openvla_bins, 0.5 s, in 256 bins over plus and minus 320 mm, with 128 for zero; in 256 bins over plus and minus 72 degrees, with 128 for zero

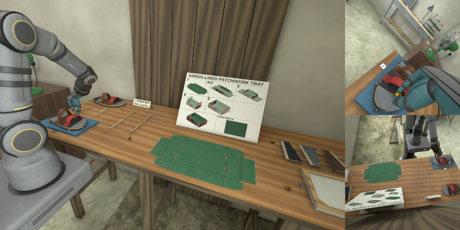R -464 -15 833, -2 90 44, -91 -20 35, 3, tips 13 29 104, 13 51 105, 6 38 53. Base. Camera 486, 3 -89 -45

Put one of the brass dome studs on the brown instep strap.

91 128 140 128 126 127 0 128 128 128 128 128 128 128 128 128 128 128 128
